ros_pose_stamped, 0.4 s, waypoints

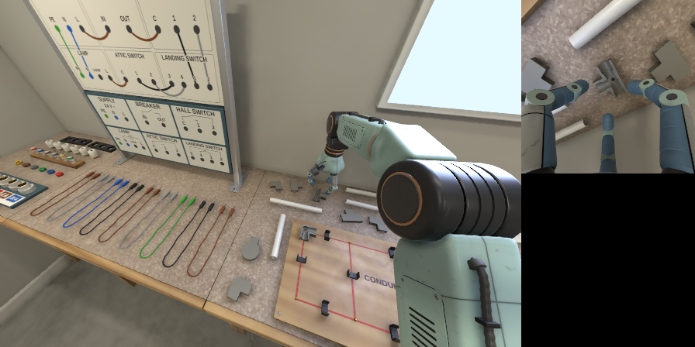R 591 61 66, 0 -1 -100, 94 34 -1, 60, tips 0 -38 147, 32 19 146, -33 19 147. Base. Camera 70 224 543, 75 12 -65, 16 -99 0
pose: {position: {x: 0.5910, y: 0.0613, z: 0.0660}, orientation: {x: 0.576, y: 0.818, z: -0.004, w: 0.000}}
gripper: {position: 0.0602}
thumb: {thumb_x: 0.0000, thumb_y: -0.0383, thumb_z: 0.1467}
index: {index_x: 0.0324, index_y: 0.0191, index_z: 0.1463}
middle: {middle_x: -0.0331, middle_y: 0.0193, middle_z: 0.1466}
base: {forward: 0.0000, left: 0.0000, turn_left: 0.000}

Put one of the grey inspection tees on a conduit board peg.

pose: {position: {x: 0.5907, y: 0.0640, z: 0.0127}, orientation: {x: 0.586, y: 0.810, z: -0.004, w: 0.001}}
gripper: {position: 0.0604}
index: {index_x: 0.0325, index_y: 0.0192, index_z: 0.1462}
middle: {middle_x: -0.0335, middle_y: 0.0193, middle_z: 0.1464}
base: {forward: -0.0001, left: 0.0000, turn_left: 0.000}
